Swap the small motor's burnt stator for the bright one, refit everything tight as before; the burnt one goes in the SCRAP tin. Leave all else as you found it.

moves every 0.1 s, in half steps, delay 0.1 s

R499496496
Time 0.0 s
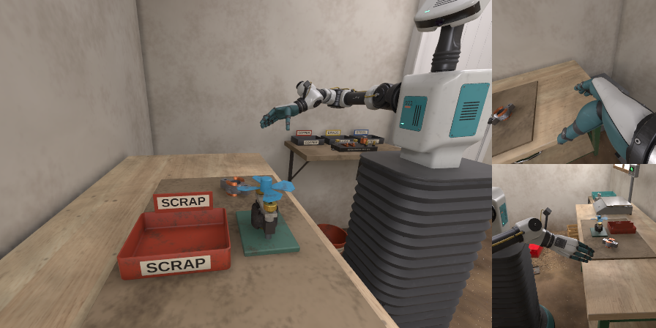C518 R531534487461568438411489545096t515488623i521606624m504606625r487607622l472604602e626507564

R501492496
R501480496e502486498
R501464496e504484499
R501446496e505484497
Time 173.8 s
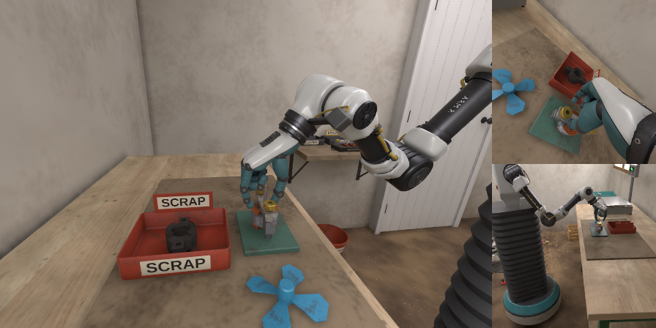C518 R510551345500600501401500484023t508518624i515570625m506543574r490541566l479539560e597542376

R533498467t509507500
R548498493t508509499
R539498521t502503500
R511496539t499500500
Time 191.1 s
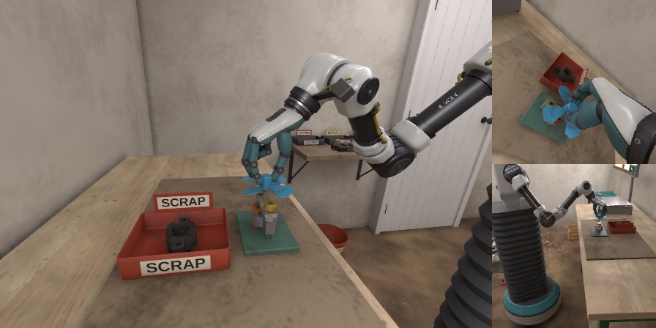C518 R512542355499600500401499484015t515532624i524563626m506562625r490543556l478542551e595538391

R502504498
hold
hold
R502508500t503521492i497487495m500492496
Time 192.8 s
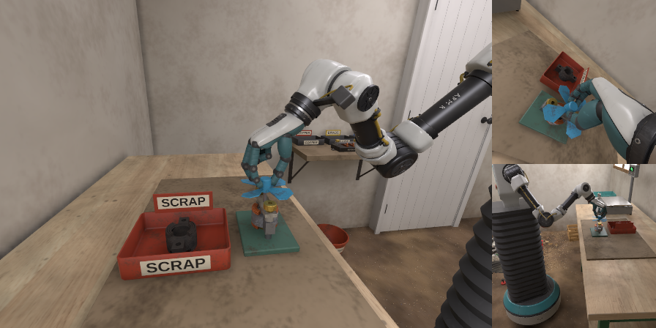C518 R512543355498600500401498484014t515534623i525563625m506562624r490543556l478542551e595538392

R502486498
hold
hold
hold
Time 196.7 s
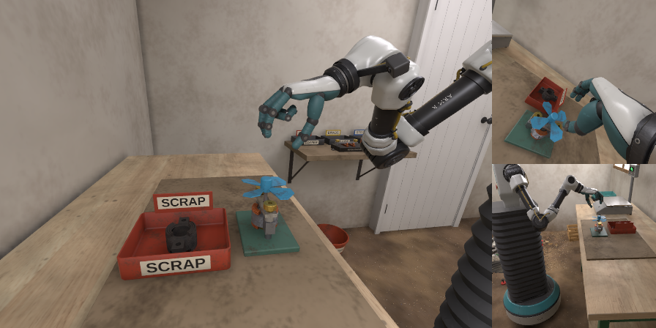C518 R519521356463593495408463485050t514514625i524579625m507579625r490540566l479539560e602537406

hold
hold
hold
hold
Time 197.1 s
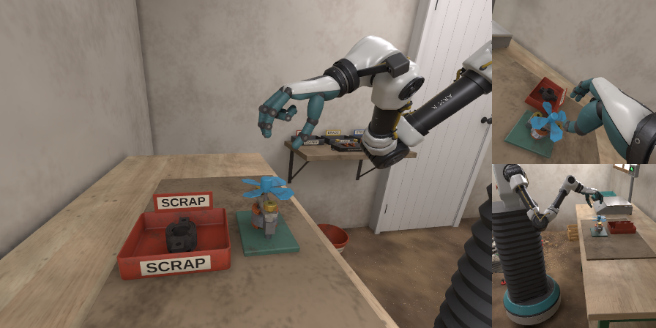C518 R519521356463593495408463485050t514514625i524579625m507579625r490540566l479539560e602537406

done
